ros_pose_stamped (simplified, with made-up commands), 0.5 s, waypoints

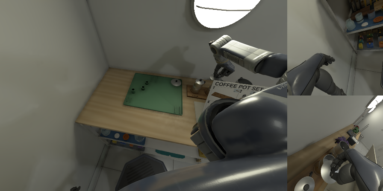R 362 -676 1001, 0 0 -100, -35 -94 0, 7, tips 15 35 124, 23 58 125, 6 57 125, -10 43 56, -22 42 51. L 140 363 601, 0 0 -100, -100 -10 0, 96, tips 15 12 123, 21 -106 124, 4 -106 125, -13 -107 122, -28 -104 102. Base. Camera 99 -32 1455, 55 -25 -80, -41 -91 0
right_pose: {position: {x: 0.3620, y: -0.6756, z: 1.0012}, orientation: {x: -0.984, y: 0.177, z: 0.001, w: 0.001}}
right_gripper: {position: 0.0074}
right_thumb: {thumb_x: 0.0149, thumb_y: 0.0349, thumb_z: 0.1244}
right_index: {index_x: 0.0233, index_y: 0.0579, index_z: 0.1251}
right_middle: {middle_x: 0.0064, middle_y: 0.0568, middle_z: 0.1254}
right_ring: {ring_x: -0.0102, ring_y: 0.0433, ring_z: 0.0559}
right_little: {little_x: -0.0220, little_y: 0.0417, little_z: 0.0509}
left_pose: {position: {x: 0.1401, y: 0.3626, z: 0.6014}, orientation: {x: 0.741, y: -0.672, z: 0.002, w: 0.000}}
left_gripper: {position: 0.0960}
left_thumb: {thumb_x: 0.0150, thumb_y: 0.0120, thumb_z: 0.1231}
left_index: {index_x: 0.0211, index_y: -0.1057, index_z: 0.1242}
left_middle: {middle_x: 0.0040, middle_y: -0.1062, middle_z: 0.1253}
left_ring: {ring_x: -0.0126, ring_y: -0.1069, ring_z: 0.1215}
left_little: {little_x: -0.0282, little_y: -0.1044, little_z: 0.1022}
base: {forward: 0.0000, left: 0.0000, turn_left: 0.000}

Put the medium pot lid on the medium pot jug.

right_pose: {position: {x: 0.3345, y: -0.7140, z: 0.9839}, orientation: {x: -0.981, y: 0.195, z: 0.000, w: -0.001}}
right_gripper: {position: 0.0000}
right_thumb: {thumb_x: 0.0149, thumb_y: 0.0450, thumb_z: 0.1213}
right_index: {index_x: 0.0222, index_y: 0.0527, index_z: 0.1232}
right_middle: {middle_x: 0.0057, middle_y: 0.0502, middle_z: 0.1226}
right_ring: {ring_x: -0.0108, ring_y: 0.0428, ring_z: 0.0554}
right_little: {little_x: -0.0214, little_y: 0.0412, little_z: 0.0518}
left_pose: {position: {x: 0.1399, y: 0.3626, z: 0.6016}, orientation: {x: 0.741, y: -0.672, z: 0.002, w: 0.000}}
